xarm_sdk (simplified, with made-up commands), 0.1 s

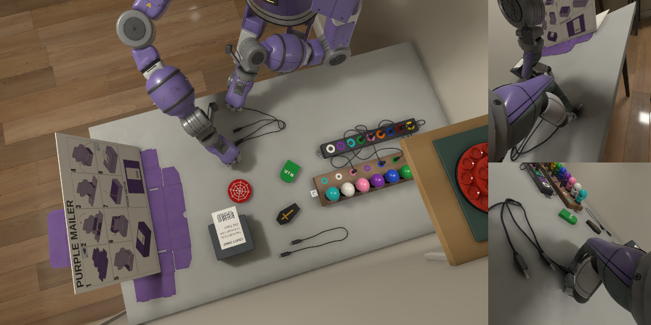R 483 51 -2, 1 0 -100, 24 97 0, 0, tips 17 35 106, 19 56 108, 6 44 68, -10 41 61. L 311 -4 16, 0 0 -100, -100 3 0, 0, tips 15 -38 124, 16 -57 125, 7 -44 68, -10 -41 60. Base. Camera 746 213 1181, -22 -9 -97, -40 92 1
right.set_servo_cartesian([482.8, 50.9, -2.5, -179.8, 0.5, 166.4])
right.set_gripper_position(1)
right.move_thumb(17.4, 34.9, 105.5)
right.move_index(18.6, 56.3, 107.5)
right.move_middle(6.1, 43.9, 68.0)
right.move_ring(-9.9, 41.4, 60.9)
left.set_servo_cartesian([310.6, -3.8, 16.3, 179.8, -0.2, -91.6])
left.set_gripper_position(0)
left.move_thumb(15.3, -38.3, 123.9)
left.move_index(16.1, -57.5, 125.3)
left.move_middle(6.5, -44.1, 68.1)
left.move_ring(-9.9, -41.3, 60.1)
base.move(0.0, 0.0, 0.0)

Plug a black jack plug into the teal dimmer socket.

right.set_servo_cartesian([485.8, 48.9, 8.5, -179.9, 0.5, 166.4])
right.set_gripper_position(0)
right.move_thumb(17.6, 37.9, 104.4)
right.move_index(19.6, 52.3, 105.5)
right.move_middle(6.0, 43.9, 68.2)
right.move_ring(-9.8, 41.4, 61.0)
left.set_servo_cartesian([310.7, -3.8, 15.7, 179.8, -0.2, -91.6])
left.move_thumb(15.3, -44.6, 122.2)
left.move_index(17.0, -52.8, 122.9)
left.move_middle(6.5, -44.0, 67.6)
left.move_ring(-9.9, -41.3, 59.8)
base.move(0.0, -0.1, 0.0)
